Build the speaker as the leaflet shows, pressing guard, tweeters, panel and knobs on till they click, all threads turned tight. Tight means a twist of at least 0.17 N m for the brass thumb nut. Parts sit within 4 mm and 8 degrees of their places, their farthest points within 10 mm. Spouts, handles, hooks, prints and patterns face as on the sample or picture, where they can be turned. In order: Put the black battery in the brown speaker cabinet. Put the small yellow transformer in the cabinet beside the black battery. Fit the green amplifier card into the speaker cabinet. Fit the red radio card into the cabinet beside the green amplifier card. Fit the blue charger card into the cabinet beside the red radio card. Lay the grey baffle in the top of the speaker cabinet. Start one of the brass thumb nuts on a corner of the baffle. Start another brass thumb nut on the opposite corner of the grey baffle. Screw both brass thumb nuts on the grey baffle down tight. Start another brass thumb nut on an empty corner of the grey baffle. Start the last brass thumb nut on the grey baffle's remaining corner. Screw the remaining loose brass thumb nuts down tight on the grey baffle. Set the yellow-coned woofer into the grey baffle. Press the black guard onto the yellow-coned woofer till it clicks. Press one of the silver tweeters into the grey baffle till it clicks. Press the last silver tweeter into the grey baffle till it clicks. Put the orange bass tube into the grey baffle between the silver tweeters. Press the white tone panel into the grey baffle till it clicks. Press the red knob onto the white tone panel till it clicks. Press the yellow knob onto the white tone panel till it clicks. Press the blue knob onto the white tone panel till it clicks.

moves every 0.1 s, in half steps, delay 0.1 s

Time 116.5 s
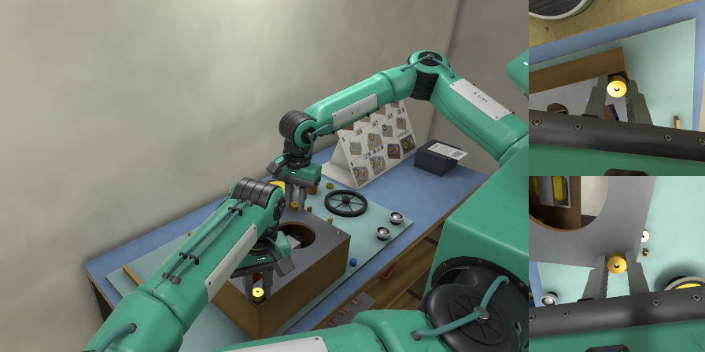C531 R518648456500600500423500564023e600572496 L494647384498600500401498488023e459594298

R504498500500606500500e496476488 L504498500498608500500e498502502
R504498500500606500500 L504498500498608500500
R504498500500608500500 L502498500498608500500
R504498500500608500500 L502498500498608500500e498502504
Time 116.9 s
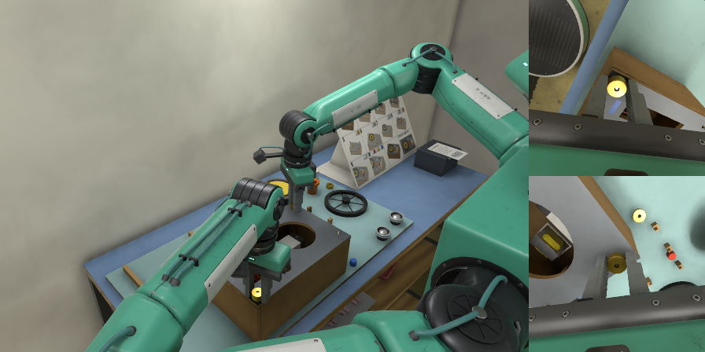C531 R518648456500600500490500600023e599567494 L494647384498600500421499562023e459596298

R504498500500608500500 L502498500498608500500
R504498500500606500500e494470482 L502498500498608500500
R504498500500608500500 L502498500498608500500
R504498500500608500500 L502498500498608500500e498498504
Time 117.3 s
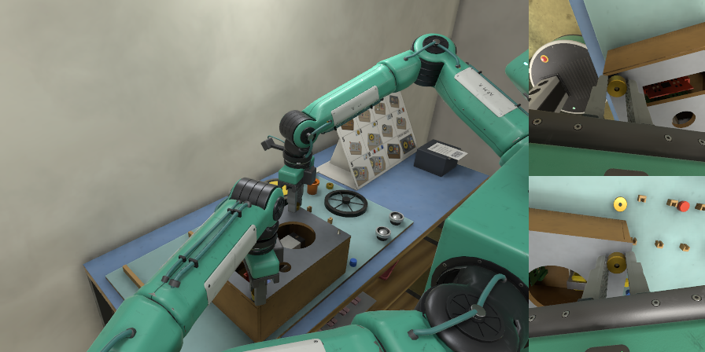C531 R518648456500600500564500577023e599561491 L494647384499600500489500599023e459596298

R504498500500608500500 L502498500498608500500
R502498500500608500500 L502498500498608500500
R502498500500606500500e490466472 L502498500500606502500
R502498500500608500500 L502498500500608502500
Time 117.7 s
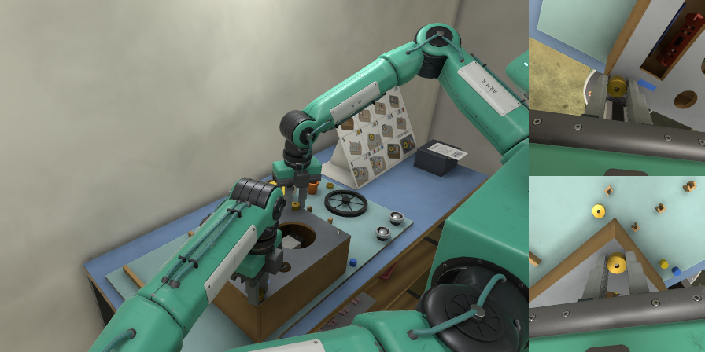C531 R518648456500600500600500509023e598554486 L494647384499600500563501578023e459597298

R502498500500608500500 L502498500500608502500
R502498500500604500500 L502498500500604502500e500500506
R502498500500592500500 L502498500500592502500
R502498500500574500500 L502498500500574502500
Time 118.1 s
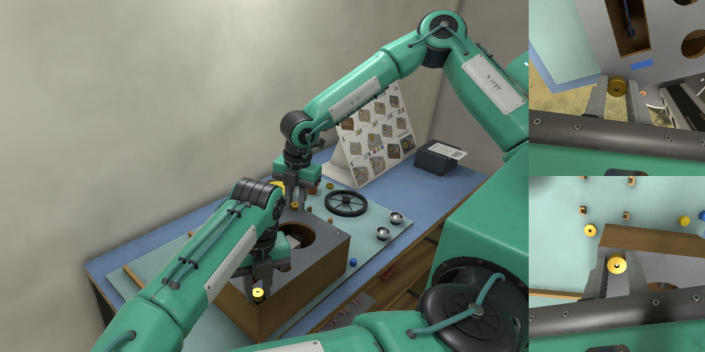C531 R518648456500600500578500438023e596547479 L494647384499600500599501514023e459597299

R502498500500542500500 L502498500500542502500
hold
hold
hold
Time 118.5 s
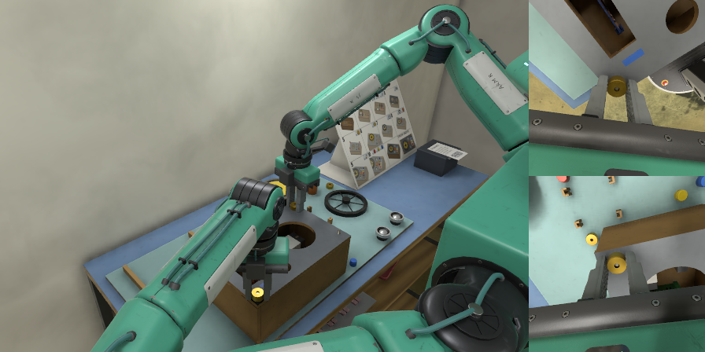C531 R518648456500600500565500424023e595545477 L494647384499600500600501495023e459598299

L502498500500512502500
L502498500500524500500
L502498500500518500500
hold
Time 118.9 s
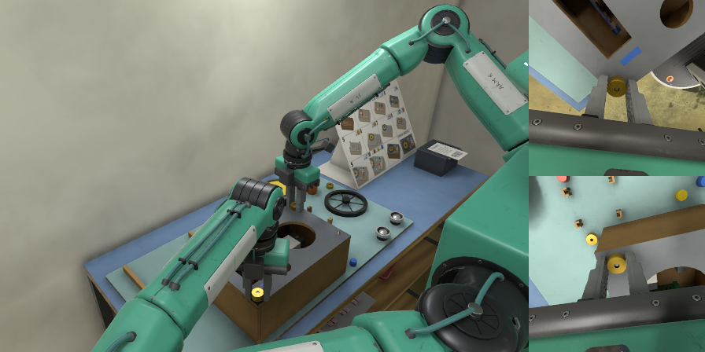C531 R518648456500600500566500424023e595545477 L494647384499600500599501485023e459598299

hold
R502498500500500500510 L502498500500500502510
R502498500500500500508 L502498500500500502508
L504498500500500500500
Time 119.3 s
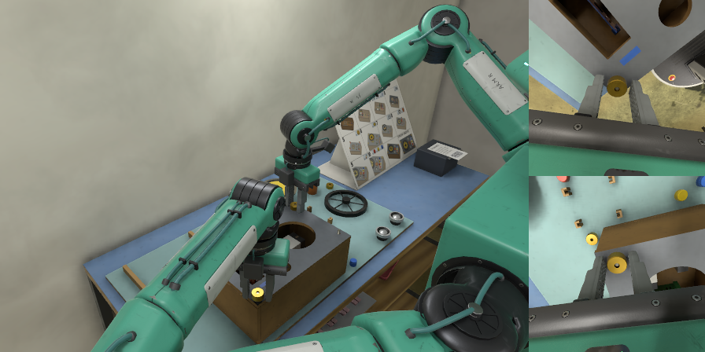C531 R518648456500600500565500424031e595545477 L494647384498600500599502484032e459598299

hold
R504498498500494500500 L504498500500496500500
R504498498500470500500 L502498500500472500500
R502498500500444500500 L502498500500444500500e500494500
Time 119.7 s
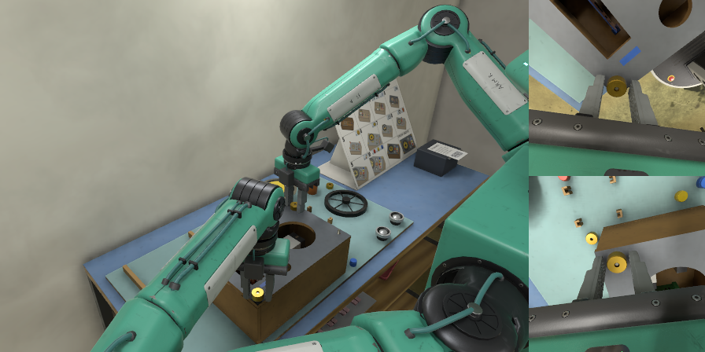C531 R518648456500600500572500431031e596546478 L494647384498600500600502492031e459598299

R502498502500418500500 L502498500500416500500
R504498502500402500500 L504498500500402502500
R504500500500394500500 L504498500500394502500
R502500500500392500500 L502498500500392500500e500496500
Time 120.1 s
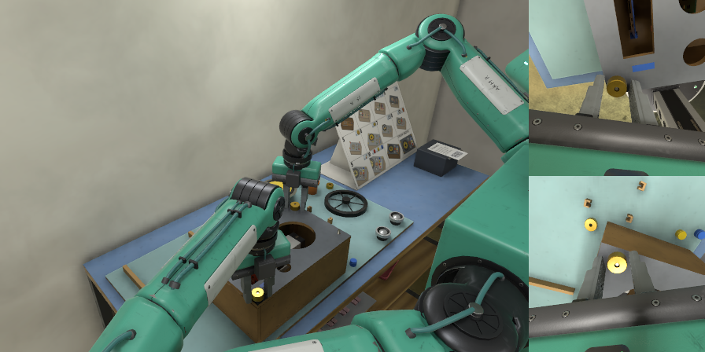C531 R518648456500600500600500491031e597552485 L494647384498600500582502557031e459597299

R502498500500392500500 L502498498500392500500
R504498500500394500500e504534524 L502498498500392500500
R504498498500394500500 L504498500500394500500
R502498498498392500500 L504498500500392500500e500494502
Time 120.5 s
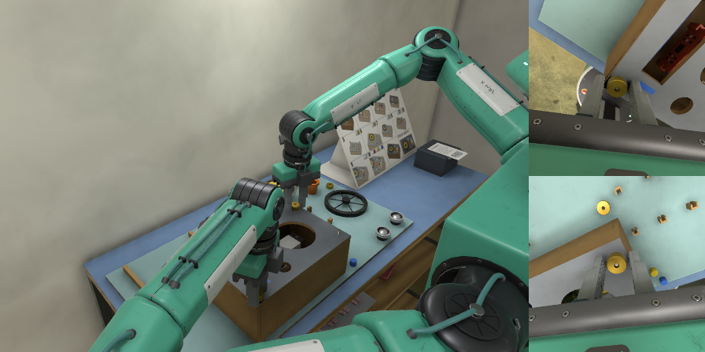C531 R518648456500600500576499565031e598559490 L494647384499600500517500599031e459597298

R502500500500394500500 L502498500500392500500
R504500500500394500500e502530516 L502498500500392500500
R504498500500392500500 L504498500500394500500
R502498500500392500500 L504498500498394500500e498492502
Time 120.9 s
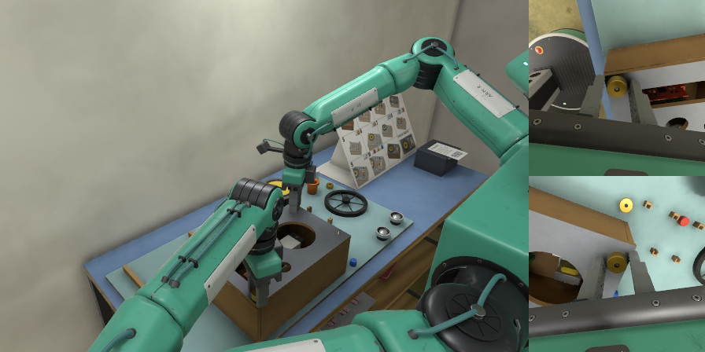C531 R518648456501600500507500600031e599566493 L494647384499600500442499581031e459596298

R502498500498394500500 L502498500498394500500
R504500500500394500500e500526510 L502498500500394502500
R504500500500394500500 L502498500500394502500
R502498500500394500500 L502498500500394500500e500496502
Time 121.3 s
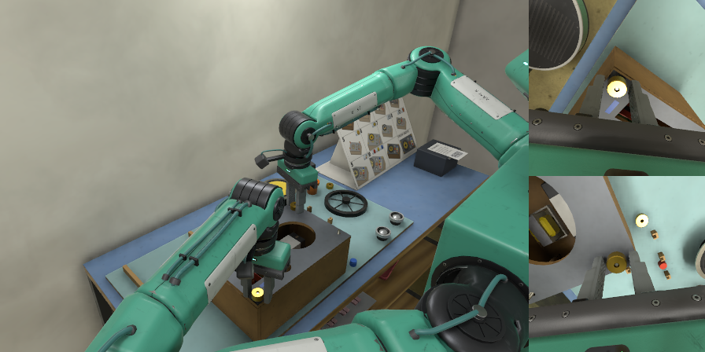C531 R518648456500600500434500575031e599571496 L494647384498600500401498516031e459595298

R502498500498394500500 L504498500500394500500
R502498500500392500500e500522508 L504498500500392500500
R502498500500394500500 L502498500500392500500
R504498500500394500500 L502498500500392500500e500494500
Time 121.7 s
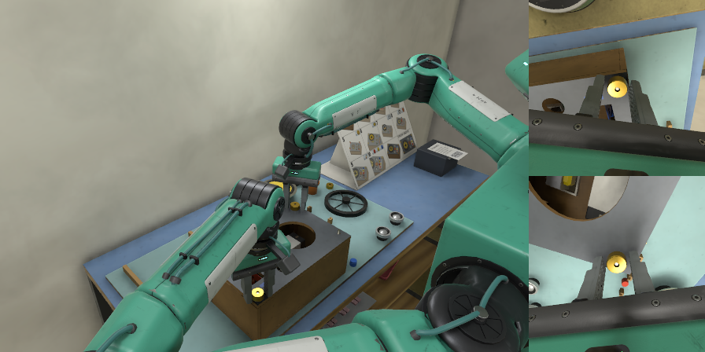C531 R518648456500600500400500507031e600576498 L494647384499600500419499441031e459594298

R504500500500394500500 L502498500500394500500
R504500500500392500500e498518504 L504496500500394500500
R502498500500392500500 L504498500500392500500
R502496500500392500500 L502498500500392500500
